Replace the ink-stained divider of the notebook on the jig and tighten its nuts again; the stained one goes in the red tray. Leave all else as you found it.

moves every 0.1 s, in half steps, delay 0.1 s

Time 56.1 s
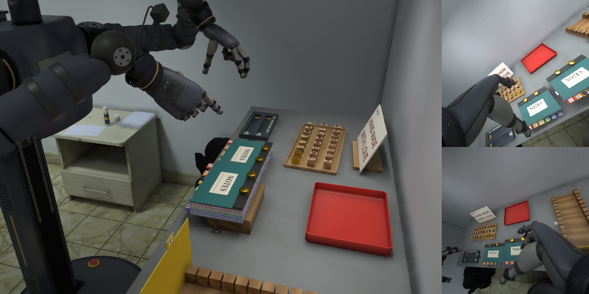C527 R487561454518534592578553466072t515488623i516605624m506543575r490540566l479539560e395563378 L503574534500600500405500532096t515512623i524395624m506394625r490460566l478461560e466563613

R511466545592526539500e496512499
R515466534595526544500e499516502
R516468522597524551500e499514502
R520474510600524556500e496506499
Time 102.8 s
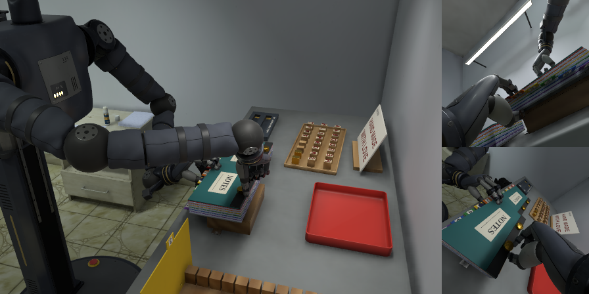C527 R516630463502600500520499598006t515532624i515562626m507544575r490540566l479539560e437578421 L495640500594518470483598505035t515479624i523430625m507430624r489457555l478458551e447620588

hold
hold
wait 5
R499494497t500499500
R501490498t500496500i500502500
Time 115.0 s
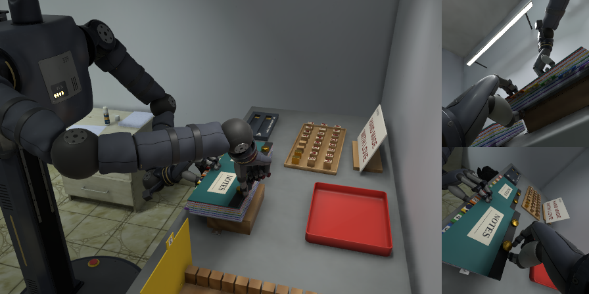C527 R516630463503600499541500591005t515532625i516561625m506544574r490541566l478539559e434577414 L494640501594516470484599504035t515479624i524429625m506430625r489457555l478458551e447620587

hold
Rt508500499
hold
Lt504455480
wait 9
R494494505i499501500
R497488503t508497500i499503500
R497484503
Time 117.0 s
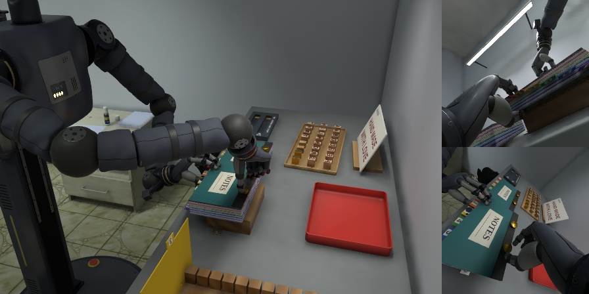C527 R516627463502600499541500591013t521527624i515566625m506544574r490541566l478539559e434576414 L494640500594517470484599504035t515479624i524429625m506429625r489457555l478458551e447620587

R495494503500540500500t497497500i500503500 Lt505454479
R495496503502558501500
R495498503502570501500
R494500505502576501500i500501500e483508480
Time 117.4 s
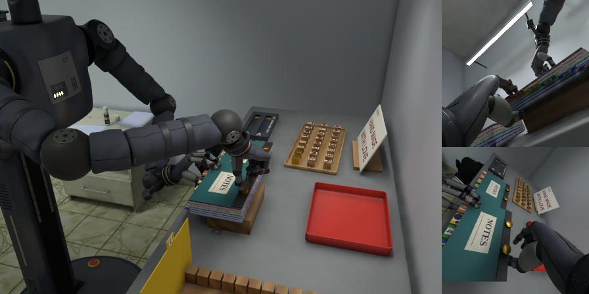C527 R515626464501600499569500573018t515524624i516570625m506544574r490541566l478539559e430574407 L494640500594517470484599504035t515479624i524429625m506429625r489457555l478458551e447620588

R494500505502580501500t500499500i500502500
R494500505502584501500
R497496503502584501500t500498500
R496498505502572501500
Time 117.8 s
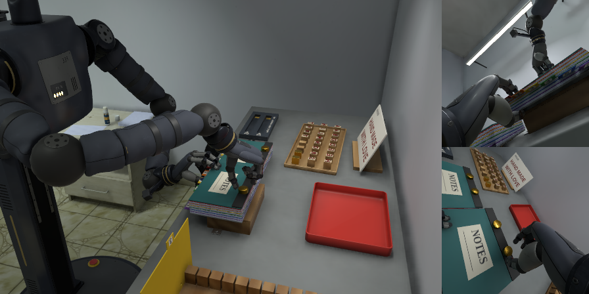C527 R514626464500600500596500529020t515523624i516571625m506544574r490541566l478539559e428576406 L494640500594517470484599504035t515479624i524429625m506429625r489457555l478458551e447620588

R497498503500556500500t500499500
R497500501499534502500
hold
R500500500500502500500
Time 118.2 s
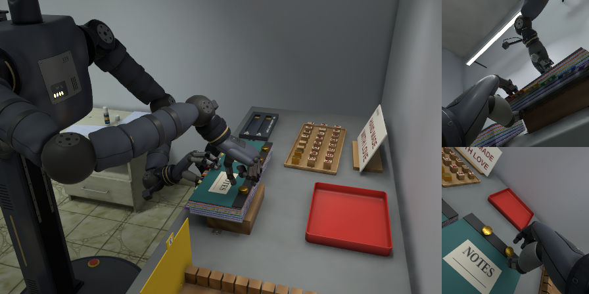C527 R514625465500600501599500487021t515522624i516572625m506544574r490541566l478539559e431578410 L494640500594517470484599504035t515479624i524429625m506429625r489457555l478458551e447620588

hold
hold
hold
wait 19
Li497521493
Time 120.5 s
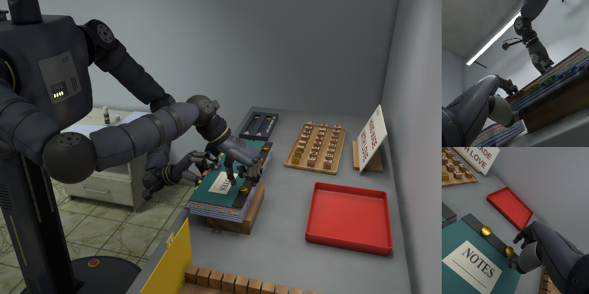C527 R514626465500600501599500487021t515522624i516572625m506544574r490541566l478539559e431578410 L494640500594517470484599505035t515479624i523429625m506429625r489457555l478458551e447620588

hold
hold
Lt505453479m499519493
Lt505453478i498522494
Li498522493
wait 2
R497502501500526500500
R497506501500552500500t500505500i500496500m500500499r500500499 Lm500520492
R499510504500568500500t500501500i500499500m500499500r500499500
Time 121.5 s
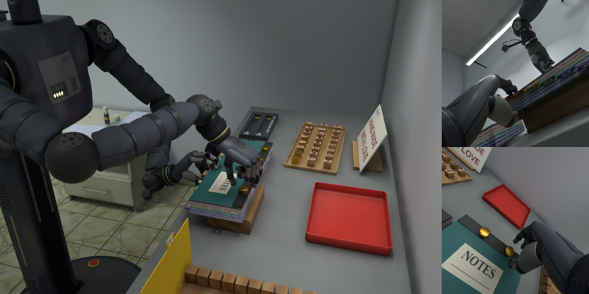C527 R513626465500600501597500474021t515522624i516572625m506544574r490541566l478539559e432578412 L494640500594517470484599505035t515479624i522429625m506429625r489457555l478458551e447620588

R499512504497574501500t500505499i500496499m500500499r500500499
R497514501497562501500t500499500i499500500m500500501r500500501e525506554
R497512501498542499500t500503500i499497500
R498506499500522500500i500495501
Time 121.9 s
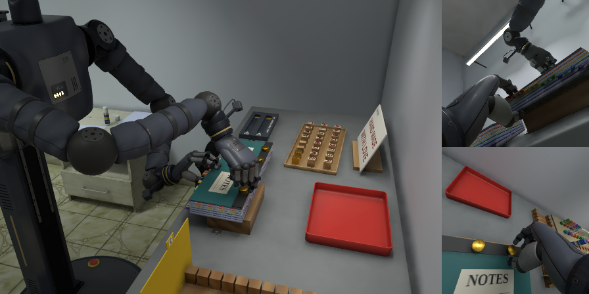C527 R513629465500600500574500433016t515525624i515569625m506544574r490540566l478539559e437581423 L494640500594517470484599505035t515479624i523429625m506429625r489457555l478458551e447620588

R497502501500510500500t500503500i500496500
R499500502500500500500t500503500i500495500
R499500502500492500500t500503501i500499500r500500499
R498498499500468500500
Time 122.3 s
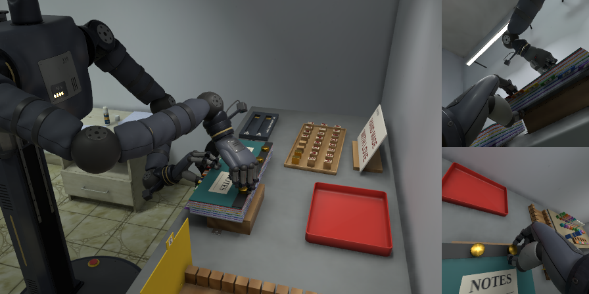C527 R513629465500600500570500429012t515528624i515566626m506544575r490540567l478539559e438581425 L494640500594517470484599505035t515479624i523429625m506429625r489457555l478458551e447620588

R498498499500440500500t500502500i501496499
R498500499500424500500t500508497i501489497m500500497r500500498l500500498e471490439
R500500500500420500500t500514495i502483495r500500497l501500497
R499498502500424500500t500515495i502482494m500500497
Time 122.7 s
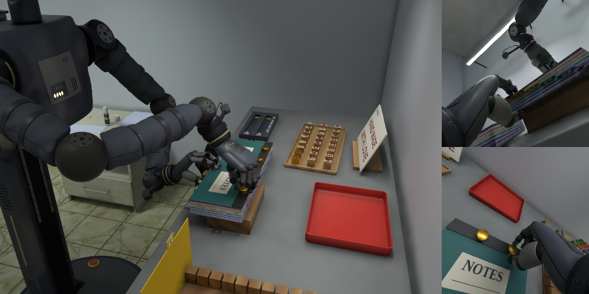C527 R513630465499600500596501473010t516529624i515564625m506544572r490540564l478539558e433580414 L494640500594517470484599505034t515479624i523429625m506429625r489457555l478458551e447620588

R497498501501434498500t500516495i503482494m500500497r500500497l501501497
R497496501501460498500m500500497r500500497
Rm500500497l500500498
Rm500500497r500500497l500500498
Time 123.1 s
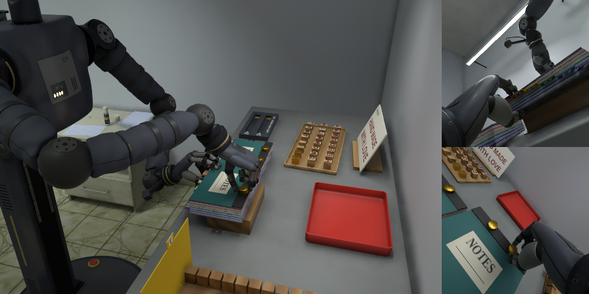C527 R513630465500600499600500504009t516530624i515564625m506544569r490540561l479540555e429579409 L494640500594517470484599505034t515479624i523429625m506429625r489457555l478458551e447620588

hold
Rm500500497r500501497l500501498
hold
Rm500500497r500501498l500501498
R497496501 Li499522493
hold
R497496501m500501498r500501499l500501499
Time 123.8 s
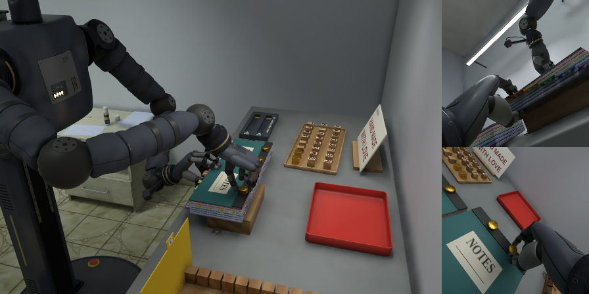C527 R513629465500600500600500504009t516530624i515564625m507544564r490541557l478541551e429579409 L494640500594517470484599504034t515479624i523429625m506429625r489457555l478458551e447620588

Lt504454479
Li497521494m499519493
Rr499501499 Lt504455480
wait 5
R497496501500492500500
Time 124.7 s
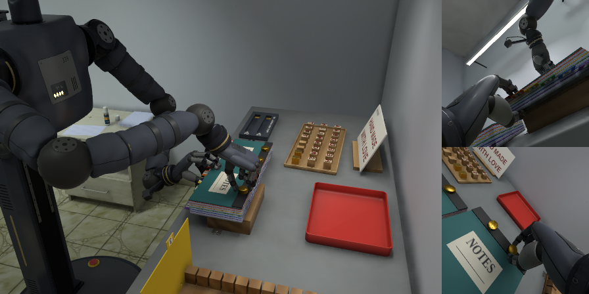C527 R513629465500600500600500504010t515530624i515564625m507545562r490543556l478542551e429579409 L494640500594517470484599504035t515479624i523429625m507429625r489457555l478458551e447620587

R497496501500460500500
R497496501501428503500e494474479
R498496499502416501500
R498496499501418498500
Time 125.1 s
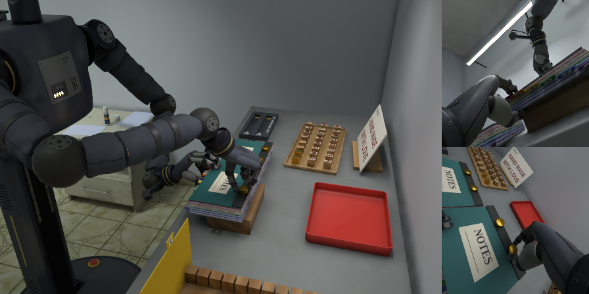C527 R513629465499600500589501546010t515530624i515564625m507545562r490543556l478542551e428576406 L494640500594517470484599504035t515479624i523429625m507429625r489457555l478458551e447620588

R497496501501422498500
R499496502500426500500
R499496502500436500500
R497496501500448500500
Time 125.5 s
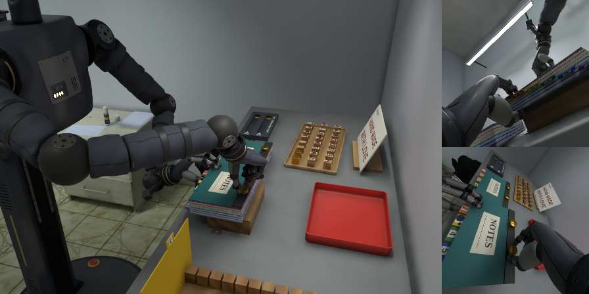C527 R513629465500600500553500585010t515529624i515564625m507545562r490543556l478542551e431578410 L494640500594517470484599504035t515479624i523429625m507429625r489457555l478458551e447620588

R497496501500466500500t501508498i501491498
R497496501500484500500t500501500i500501500
Rt500499500i500502500
R498496499500502500500t500498500i500503500
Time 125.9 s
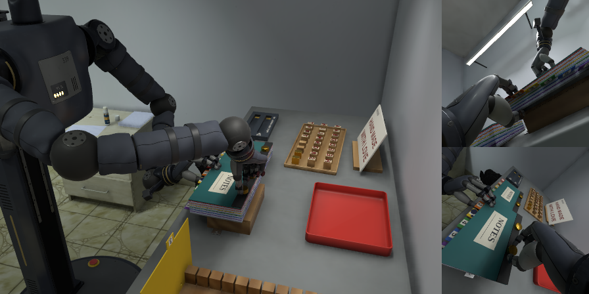C527 R513629465500600500539500592012t515528624i515565626m507545562r490543556l478542551e433578414 L494640500594517470484599504035t515479624i523429625m507429625r489457555l478458551e447620588

R498498499500522500500t500498500
R500500500498552499500e478488462
R498502499498572499500i500501500m500500501r500500501l500500501
R498498499500578500500m500499506r500500503l500498504
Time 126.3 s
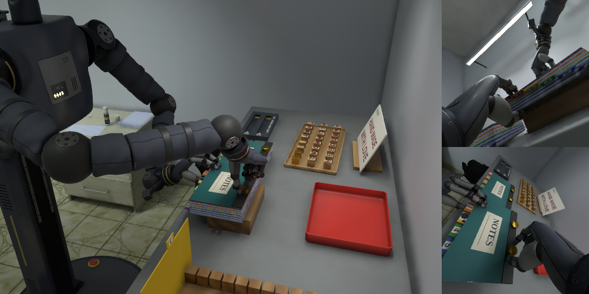C527 R513629465500600499561501579015t515526624i515567626m507545562r490543556l478542551e431577410 L494640500594517470484599504035t515479624i523429626m507429625r489457555l478458551e447620588

R497498501503578499500i500501500r500499503l501497504e487496481
R499500502501578498500m500500506l501498505 Lt505455480
R499502502500582500500r500498504l501499504
R499498502500586500500t500499500m500501503l501500504
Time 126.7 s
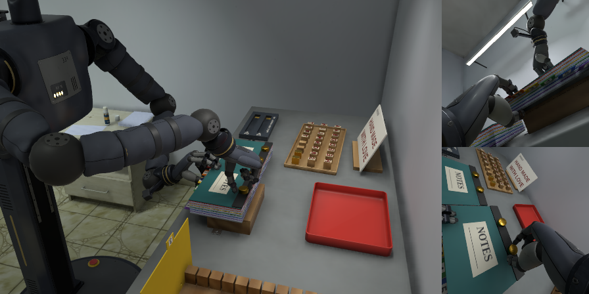C527 R513629465500600500597500525015t515526624i515569626m507544569r490541560l478539556e429576406 L494640500594517470484599505035t515479624i523429626m507429625r489457555l478458551e447620588

R499498502500596500500m500500502r501498504l500500502
R502498501500606500500m500500502l500500502e536510559
R502500501500612500500m500500502r500500502
R499500502498604499500t500504500i500495500m500499503r500501503
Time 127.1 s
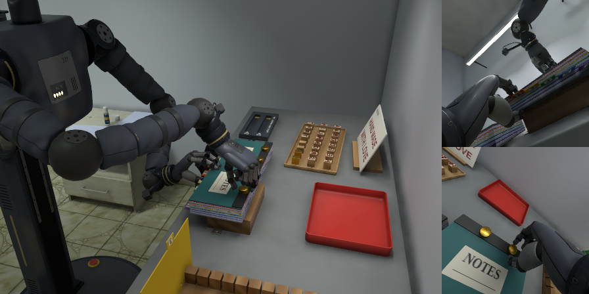C527 R513629465500600501592500462016t515525624i515569626m507544571r491539564l478539559e433578413 L494640500594517470484599505035t515479624i523429626m507429625r489457555l478458551e447620588

R497500503497566501500t500505500i500494500
R497498501499526502500i500494500
Rt501500500i500497499
R496500499499492502500t501505499i501492498m500500499r500500499
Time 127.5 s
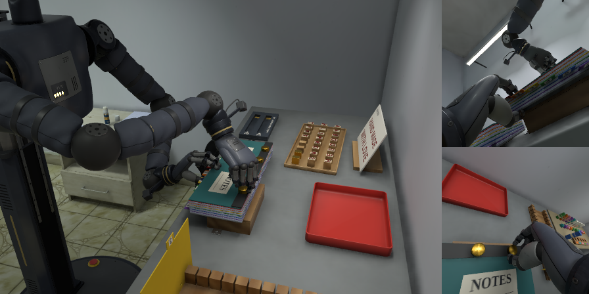C527 R513629465500600500570500428011t515529625i515566626m507543574r490540566l478539559e438580425 L494640500594517470484599504035t515479624i523429626m507429625r489457555l478458551e447620588

R498500499499460502500t501511497i502487496m500500497r500500497l501500497e488490465
R498500499500426500500t501516495i503483494
R498500499500402500500t501517495i503483494m500500497r500500497 Lt504455480
R497500501500392500500t500517495i503483495m500500497r500500497l501501498e461486429
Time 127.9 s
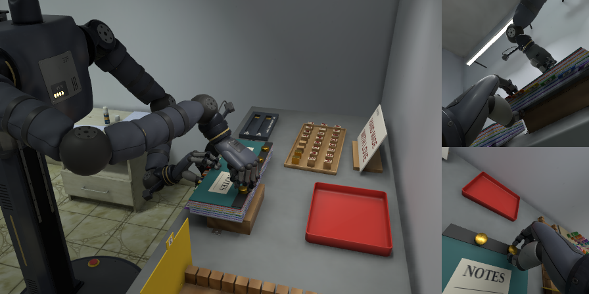C527 R513629465499600500595501468009t516530624i515564625m507543571r491540563l479539557e434578414 L494640500594517470484599505035t515479624i523429626m507429625r489457555l478458551e447620588

R497498501502398501500m500500497l501501498e468476442
R497500501502408501500m500500497r500500497l500500498e479476460
R500500500503414499500i502482494m500500497r499500497l500500498
R500500500503418499500
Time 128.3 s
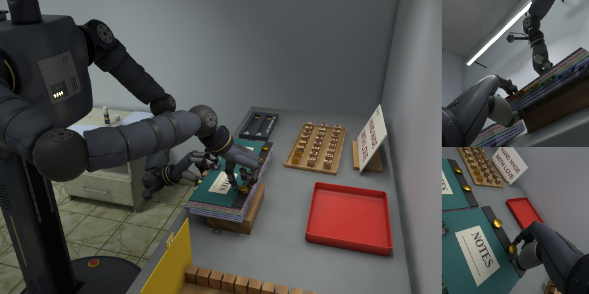C527 R513629465499600499593501537008t515530624i515564626m507543567r490540560l479540554e429574405 L494640500594517470484599504035t515479624i523429626m507429625r489457555l478458551e447620588

R500500500503422499500m500500497r500501497l500501498
R500500500500426500500t501514496i503484495m500500497r500501498l500501498
R499498502500428500500t500512497i502486496r500501498
R499498502501440498500t500511497i502487496m500501498r500501499l500501499
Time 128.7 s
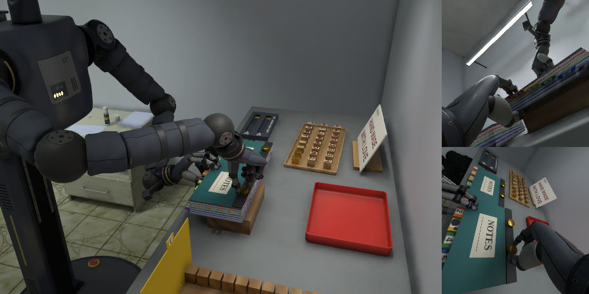C527 R513629465499600500559501580009t516530624i515564626m507543564r490541557l479541552e431576409 L494640500594517470484599505035t515479624i523429626m507429625r489457555l478458551e447620588

R499500502501454498500t499507498i501492498l500501499
R497500501500472500500r500502499
hold
Rm499500501
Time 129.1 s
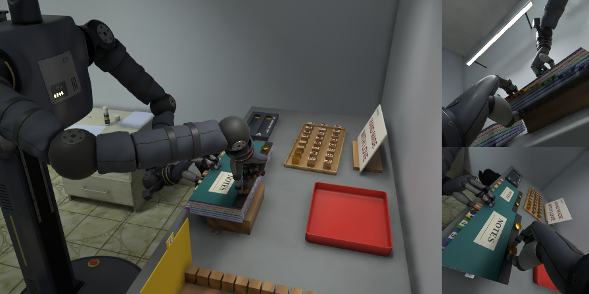C527 R513629465500600500540500592010t515529624i515564626m507544563r490543556l478542551e433577413 L494640500594517470484599504035t515479624i523429626m507429625r489457555l478458551e447620588

hold
hold
hold
hold
R500500500
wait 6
Rl500500501
R499502502500498500500t500504499i501496499
Rt500499500i500501500l500500499
